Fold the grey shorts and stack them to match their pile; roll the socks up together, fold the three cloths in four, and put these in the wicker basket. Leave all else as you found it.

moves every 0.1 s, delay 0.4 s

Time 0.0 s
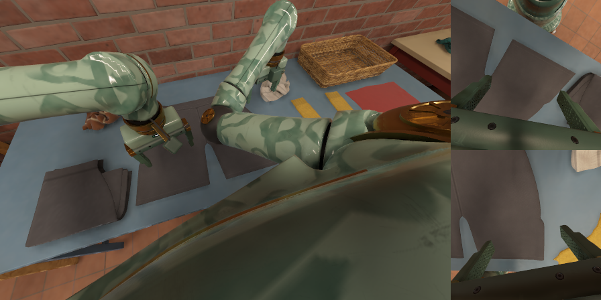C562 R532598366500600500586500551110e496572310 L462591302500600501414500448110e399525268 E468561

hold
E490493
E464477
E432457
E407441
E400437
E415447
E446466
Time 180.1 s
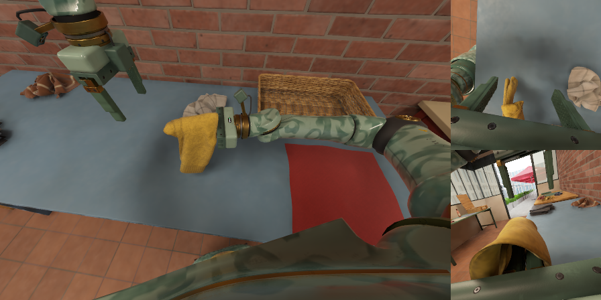C555 R473572323400500496496500600004e598563309 L444556328500600500514500599090e396502274 E485555

Re499485506
Re498483507
R500500499500500499500e498486506
Re499492503
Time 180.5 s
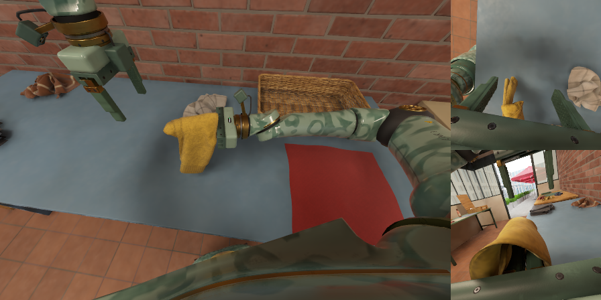C555 R473571323400500496496500600004e597560311 L444556328500600500514500599090e396502274 E485555

hold
hold
hold
hold
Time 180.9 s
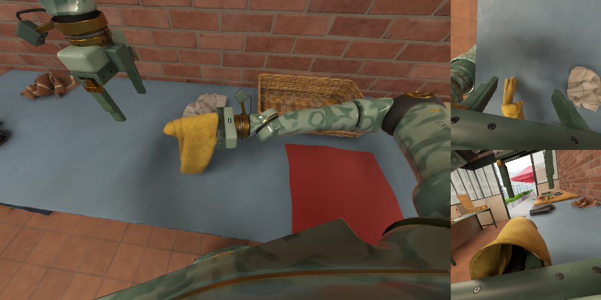C555 R473571323400500496496499600004e597553313 L444556328500600500514500599090e396502274 E485555

R500499500485500500500
R501499500470500499500
R500500499465500498500
R500500499465500498500
R500499499466500498500
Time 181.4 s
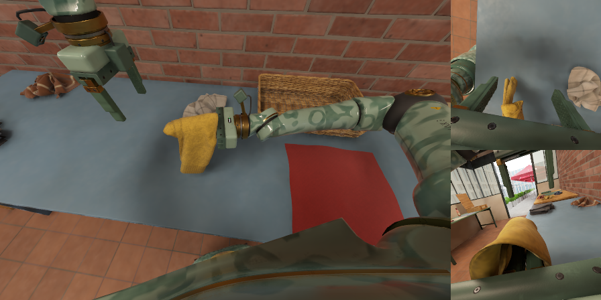C555 R473571323400500496496499600004e597553313 L444556328500600500514500599090e396502274 E485555

R500499499466500498500e495485505
R500500499465500497500
R500500500465500497500
R500500500466500498500
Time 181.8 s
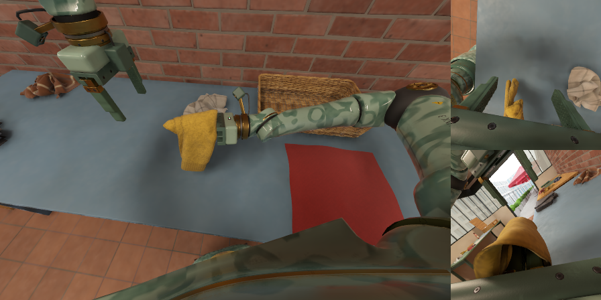C555 R473572323400500496496546589004e596550315 L444556328500600500514500599090e396502274 E485555

R500500500466500498500
R500500499466500498500
R500499499465500498500
R500499499465500498500
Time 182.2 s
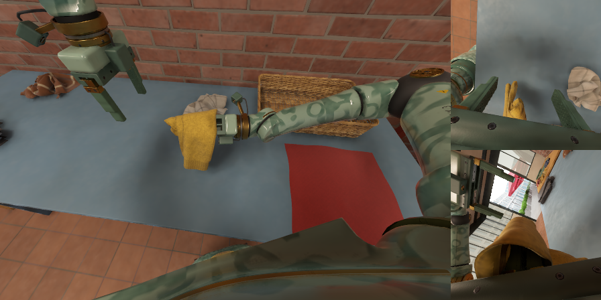C555 R473572323400500496498584554004e594544317 L444557328500600500514500599090e396503274 E485555

R500500499465500498500
R500500499466500498500
R500499500466501498500e493488503
R500499500465500498500e496492502
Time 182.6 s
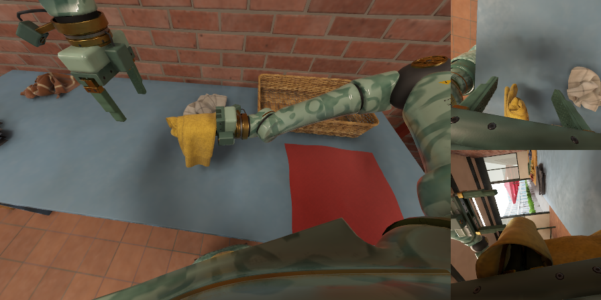C555 R473572323400500496500600506004e592539318 L444557328500600500514500599090e396503274 E485555

R500499499465500498500
R501500500465500498500
R500499500468500498500
R500500499480500499500
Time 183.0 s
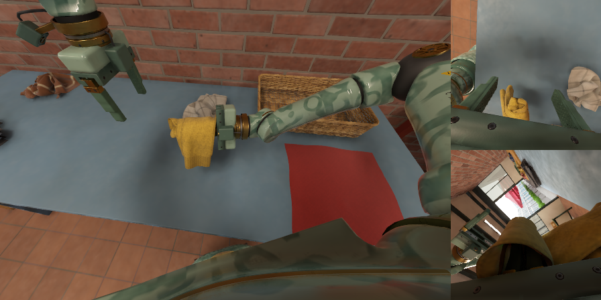C555 R473572323400500496502589455004e589535320 L444557328500600500514500599090e396503274 E485555

R500499499
hold
hold
hold
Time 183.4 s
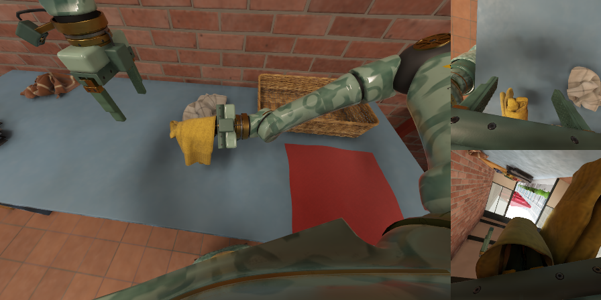C555 R473572323400500496503556417004e588532320 L444556328500600500514500599090e396502274 E485555

hold
hold
hold
R500499501495506501500e511517496
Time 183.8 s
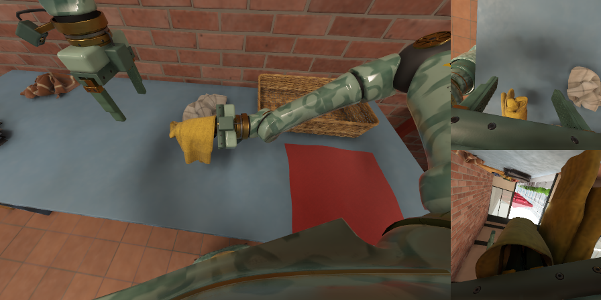C555 R473571323400500496503550414004e587532320 L444557328500600500514500599090e396502274 E485555

R500499502490512502500
R501499502488514502500e512526494
R500498502488513502500
R500499503488513503500
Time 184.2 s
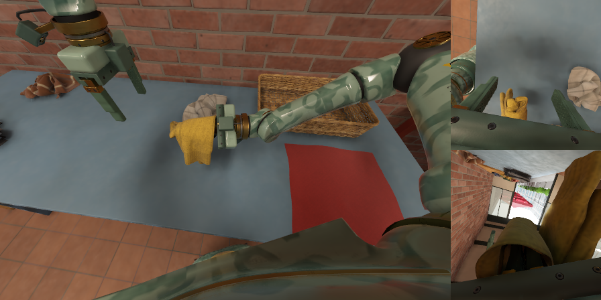C555 R473571323400499497502550413004e589534320 L444557328500600500514500599090e396502274 E485555

R501499503489514503500
R501500503489514502500
R501500503488514502500
R501500504488514502500
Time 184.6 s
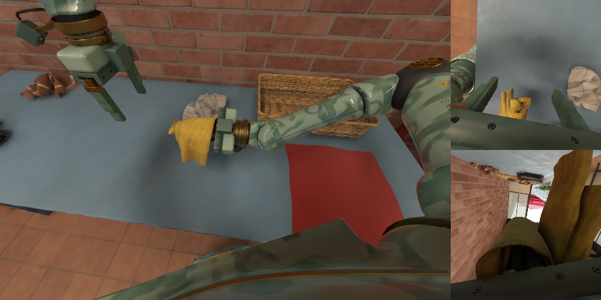C555 R473571324401497517483534407004e592542318 L444556328500600500514500599090e396502274 E485555

R502500503488513502500
R502501501487509504500
R500500500486503507500
R500499500485500508500
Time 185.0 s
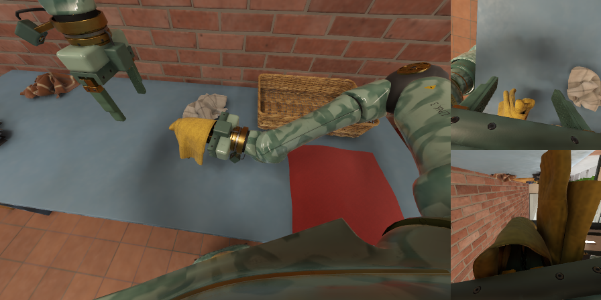C555 R473571326407498537463517409004e588544319 L444556328500600500514500599090e396502274 E485555

R500499500484500508500
R500499499484500508500
R500499499485500508500
R500499499485500508500e502503499
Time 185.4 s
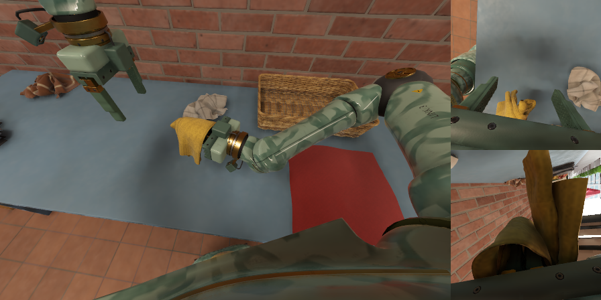C555 R473571327411500546454495412004e588547319 L444556328500600500514500599090e396502274 E485555

R500500499485500508500
R500499500485500508500
R501499500484501508500
R501500499484500507500
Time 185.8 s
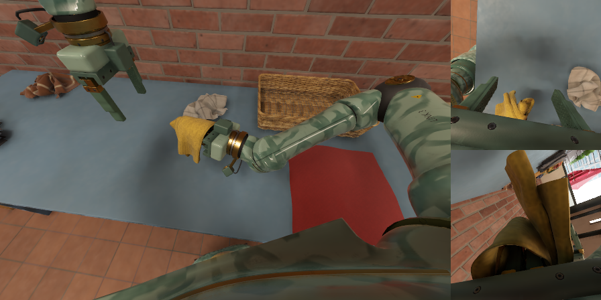C555 R473571327411500546455473415004e589549319 L444556328500600500514500599090e396502274 E485555

R500499499485500508500
R500499499485500508500
R500500500484500508500
R500500500484500508500
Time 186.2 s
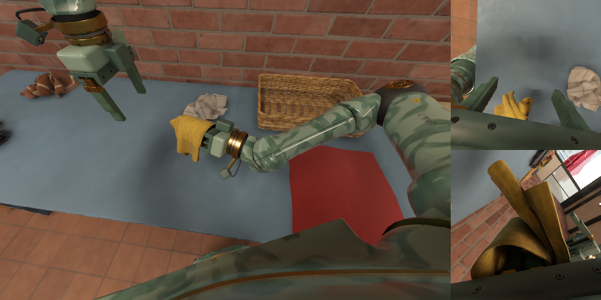C555 R474571327412500547460449424004e589551318 L444556328500600500514500599090e396502274 E485555

R500499499486500507500
R500499499491500504500
hold
hold
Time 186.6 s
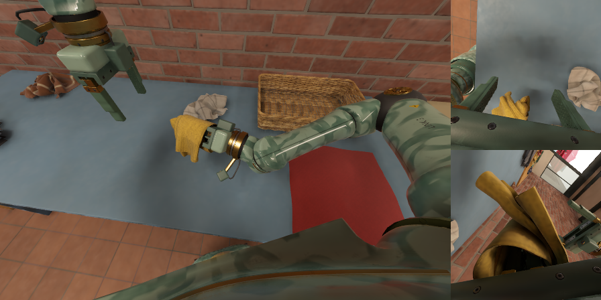C555 R473571327411500546468428438004e591554316 L444556328500600500514500599090e396502274 E485555

hold
hold
hold
R500499500494500504500e500499500
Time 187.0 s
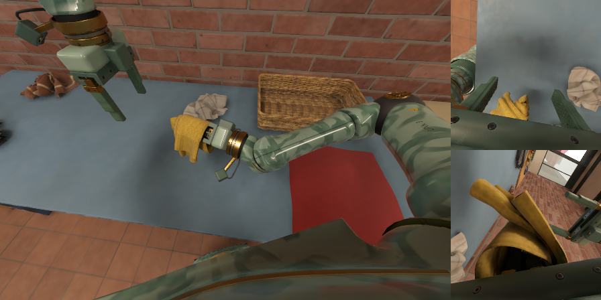C555 R473571327411500546473418449004e591556316 L444556328500600500514500599090e396502274 E485555

R500499500487500507500
R500500499484500507500
R501500499484500507500
R500499499485500508500
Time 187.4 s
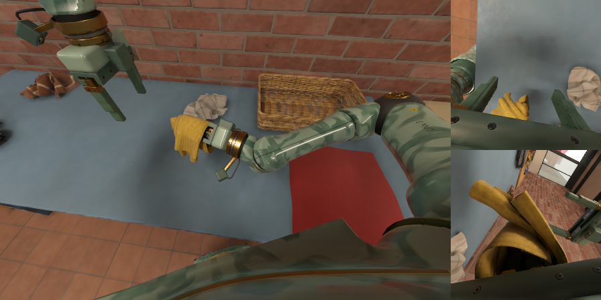C555 R473571327411500546473418449004e591556316 L444556328500600500514500599090e396502274 E485555

R500499499485500508500e503512495
R500499499485500508500e504516492
R500499500485500508500e504518491
R500499500485500508500e503518490
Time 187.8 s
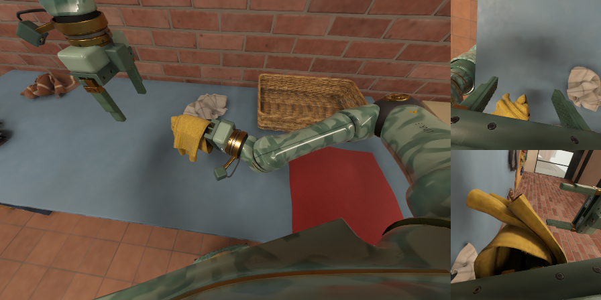C555 R473572327411500546482407467004e592557315 L444557328500600500514500599090e396503274 E485555

R501500499486501507500e503517490
R501499499491501505500
hold
hold
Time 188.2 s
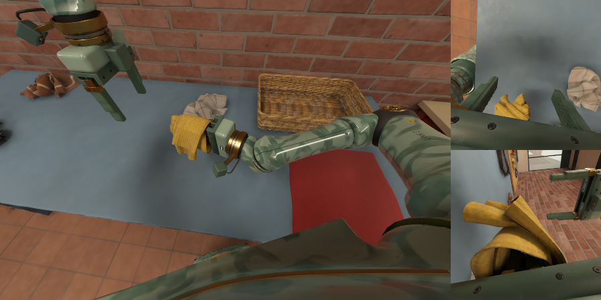C555 R473571327411500546494401489004e593563312 L444556328500600500514500599090e396502274 E485555

hold
hold
hold
hold
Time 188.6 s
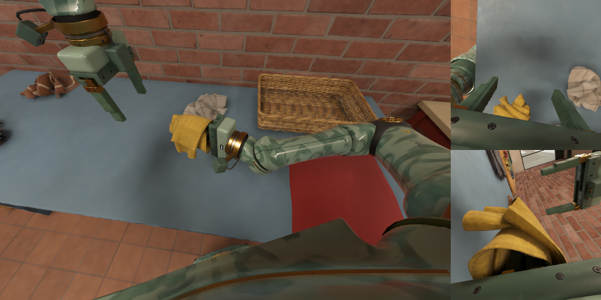C555 R474571327412500547502400502004e594568309 L444557328500600500514500599090e396502274 E485555

L521500495500505500500
L541500491500509500500
L548500490500511500500
L546500491500511500500
L539501491500512500500
L533501492500512500500
L523502495500511499500
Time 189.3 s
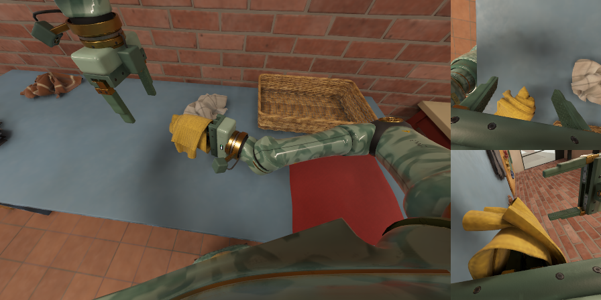C555 R474571327412500547502400502004e594568309 L453557326500600500521500598090e400502276 E485555

L515502497500510499500
L507505498500507500500
L502509499
L500515499e498506502
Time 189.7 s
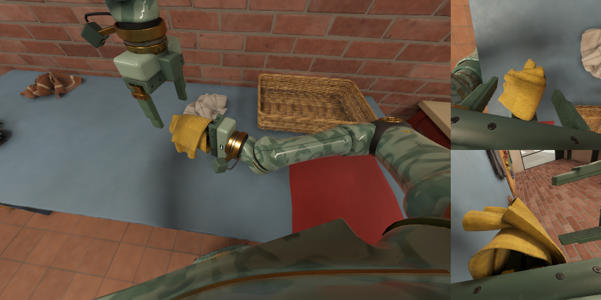C555 R474571327412500547502400502004e594568309 L470557322499600500538500593090e410501282 E485555

L500520499e498508503
L499523500
L500525500
L500523499
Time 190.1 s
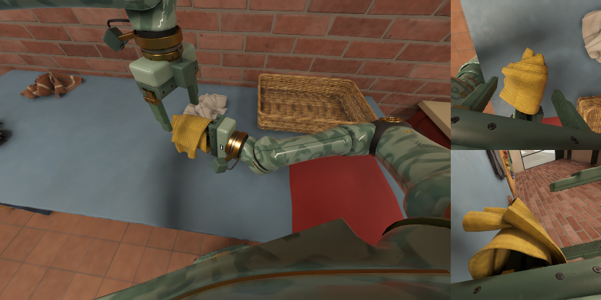C555 R474571327412500547502400502004e594568309 L474560321499600500547500588090e412503284 E485555

L500521499
L500516499
L500511499500500500491
L500506500
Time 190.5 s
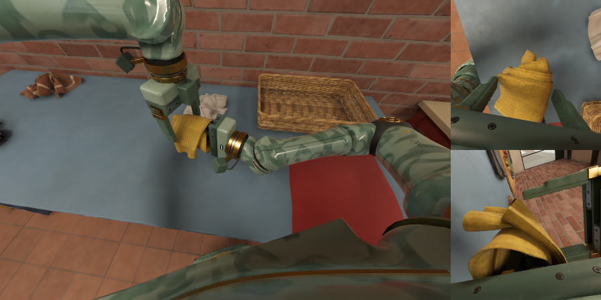C555 R474571326412500547502400502004e594568309 L474570321500600500547500588090e412508286 E485555

L501502501500500500490
L502500503
L502500503500500500490
L502500504500500500490
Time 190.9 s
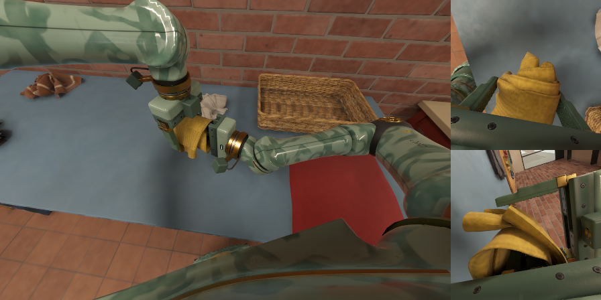C555 R474571326412500547502400502004e594568309 L474577321499600500547500588082e411513287 E485555

L502500504500500500496
L502500502
hold
hold
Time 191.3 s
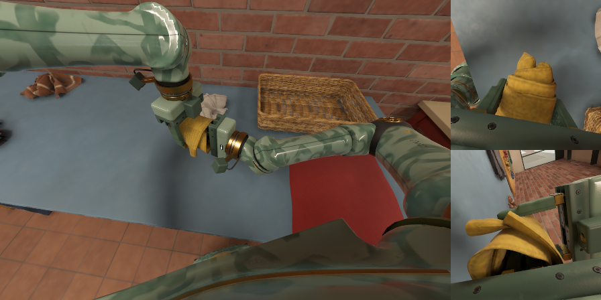C555 R473571326412500547502400502004e594568309 L475578322499600500547501588063e412513288 E485555

hold
hold
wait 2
L500499500501499500497
L500500500500500500509
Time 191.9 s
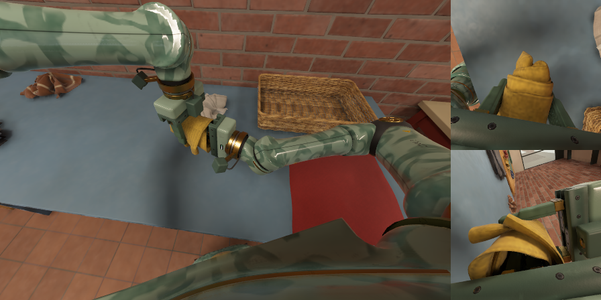C555 R474571327412500547502400502004e594568309 L475578324499600500547501588059e413514288 E485555

L500500500500500500497
hold
hold
L500499499500500500497
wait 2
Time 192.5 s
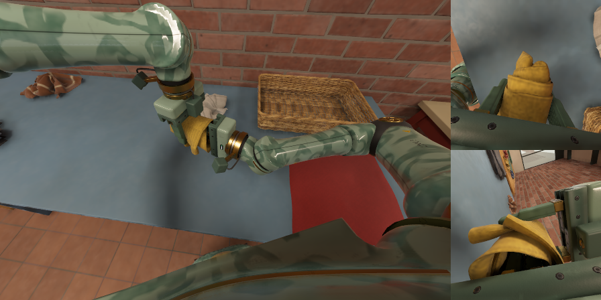C555 R474571327412500547502400502004e594568309 L475578324500600500547500588054e413514289 E485555

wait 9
R500500500500500500510
R500500500500500500509
L500500500500500500497
R500499499 L500500500500500500496
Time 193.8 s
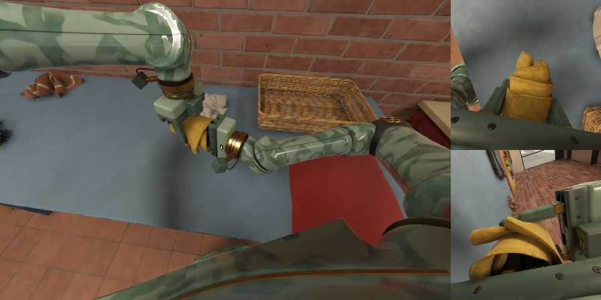C555 R474571327412500547502400502004e594568309 L475578324500600500547500588052e413514288 E485555

hold
L500499499500500500497
hold
hold
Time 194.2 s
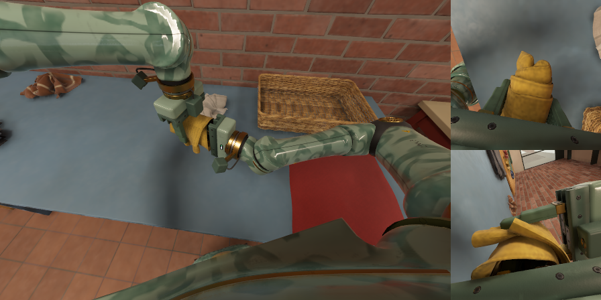C555 R473572327412500547502400502013e594568309 L475578324500600500547500588050e413514288 E485555

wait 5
L497500501
L495500503
L493500504
L493500504500500500497
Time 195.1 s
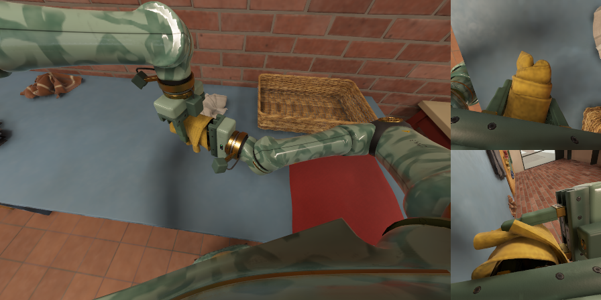C555 R473571326412500547502400502013e594568309 L475578324500600500547500588046e413514288 E485555

L493499504500500500496
L493499503
L493500504501500500500
L493500504
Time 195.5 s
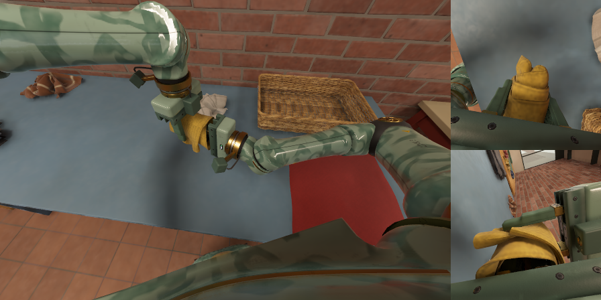C555 R473571327412500547502400502013e594568309 L473578325500600500547500588046e412514288 E485555

L493499504500500500497
L494499504500500500496
hold
L499499500501500500497
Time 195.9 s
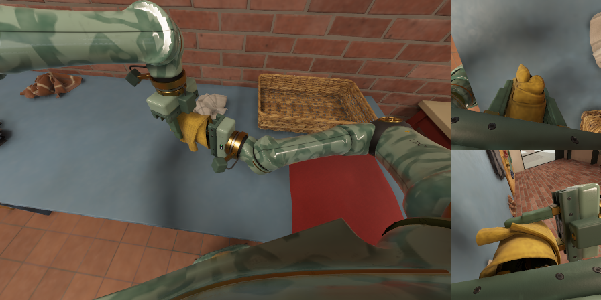C555 R473571327412500547502400502013e594568309 L471578327500600500547500588043e410515288 E485555

hold
L500500500500500500497
L500500500
hold
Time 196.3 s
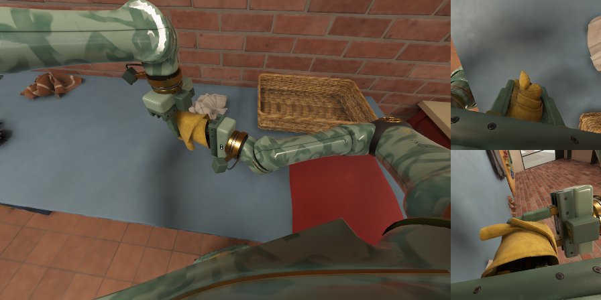C555 R473571327412500547502400502013e594568309 L469578328500600500547500588037e409515287 E485555

L500499499500500500497
hold
hold
hold
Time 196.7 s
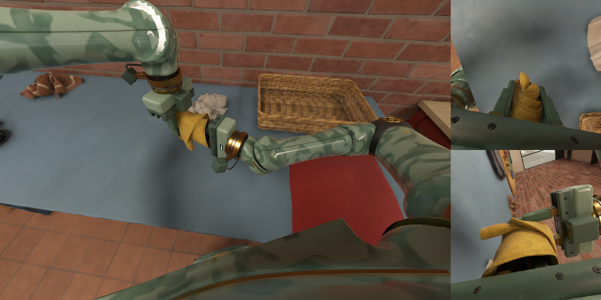C555 R473571327412500547502400502013e594568309 L469578328500600500547500588035e409515287 E485555

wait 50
L500500500501500500494
hold
L501499500500500500494
hold
L501499499500500500494
hold
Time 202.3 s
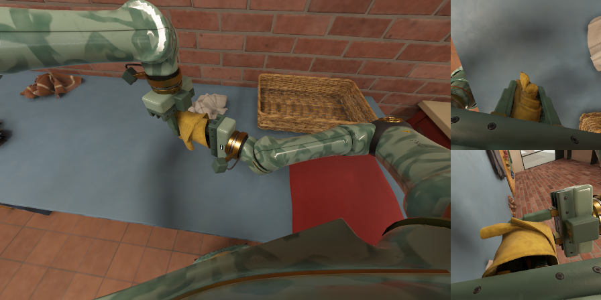C555 R473571327412500547502400502013e594568309 L469578328500600500547500588029e409515287 E485555

hold
L501500500
L501500500501500499494
hold
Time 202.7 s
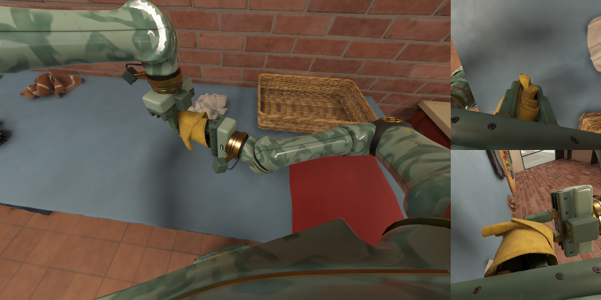C555 R474571327412500547502400502013e594568309 L468578328499600500547501588024e409515287 E485555

hold
L501499499500500500500
R499499500499499500495 L501499499500500500494
hold
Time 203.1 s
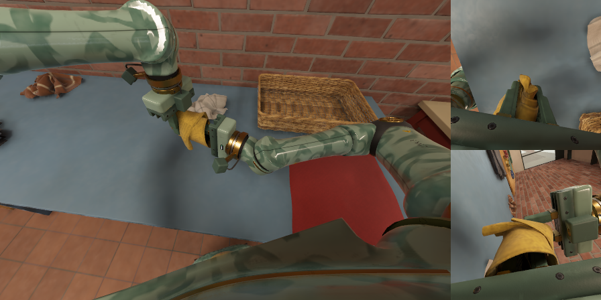C555 R474571327412500547502400502013e594568309 L468578328500600500547500588023e409515287 E485555

R499500500500500500500
hold
L502500499500500500494
R499499500
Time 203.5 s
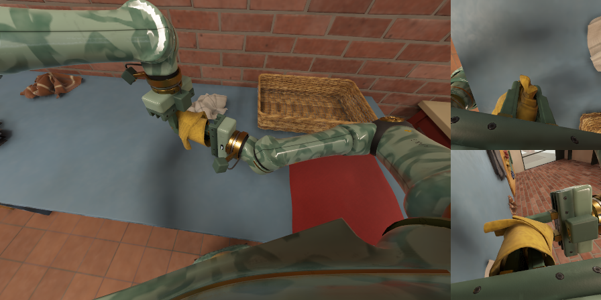C555 R474571327411500546501400503008e594568309 L468578328499600500547501588021e409515287 E485555

R499499500499500500504
L501499499501500499500
R499499500500500500497 L501499499501500499504
hold
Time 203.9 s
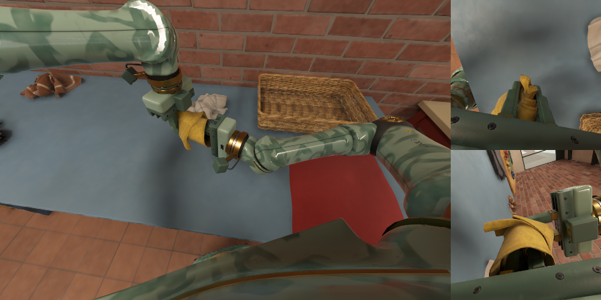C555 R474572327412500547501400502008e594568309 L468578328499600499547501588020e409515288 E485555

hold
L502500499500500500504
hold
hold
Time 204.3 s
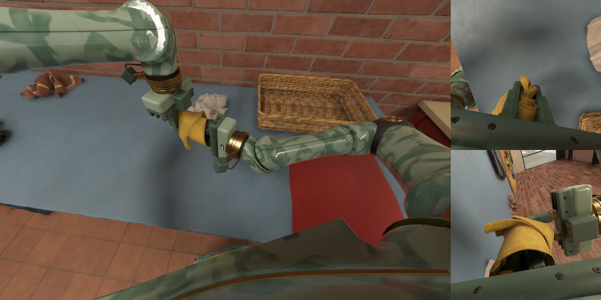C555 R474571327412500547501400502008e594567309 L468578328500600500547500588019e409515287 E485555

R498499500500500501504
hold
hold
R499499499500500500497
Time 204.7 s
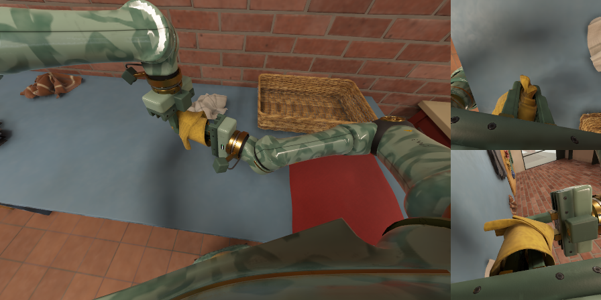C555 R474571327412500547501400502008e594567309 L468578328499600500547501588019e409515287 E485555

hold
hold
R498499500
hold
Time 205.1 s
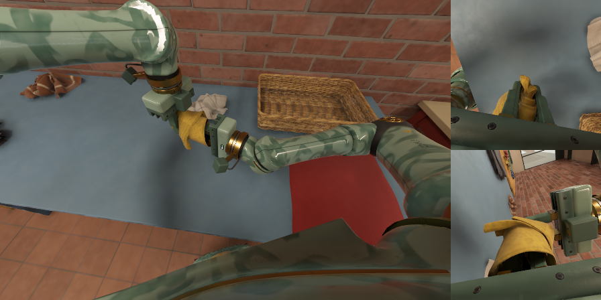C555 R474571327412500547501400502011e594568309 L468578328499600500547501588019e409515287 E485555

L500499500
L497499502
L494500503
L492500504501500500504
L492500504
L492499504500500500504
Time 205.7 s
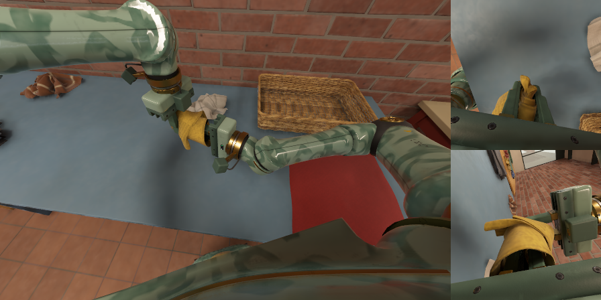C555 R474571327412500547501400502008e594568309 L468578328499600500547501588018e409515287 E485555

L491499504
L491500504500499500504
L494500503
L497500501
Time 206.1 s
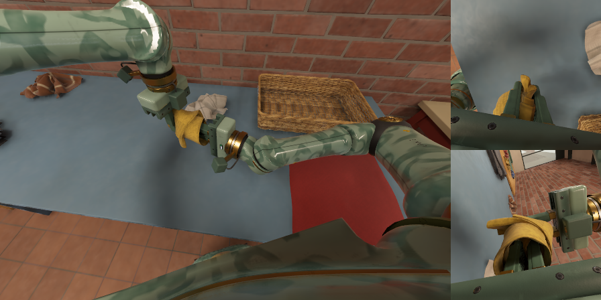C555 R473571327412500547501400502007e594568310 L465578330500600500547500588015e407516287 E485555

hold
hold
hold
hold
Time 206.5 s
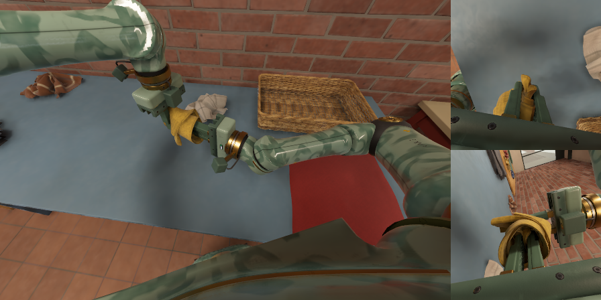C555 R473571327412500547501400502007e594568309 L462578332500600500547500588015e406517286 E485555

hold
L496499502
L492499504
L490500505
L490500505
L490499504
L490499504
L490499504
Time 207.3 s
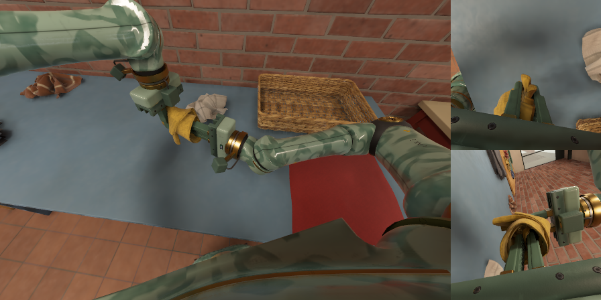C555 R473571327412500547501400502007e594568309 L460578333500600500547500588015e405517286 E485555

L490499505
L490500505
L491500504
L491499504
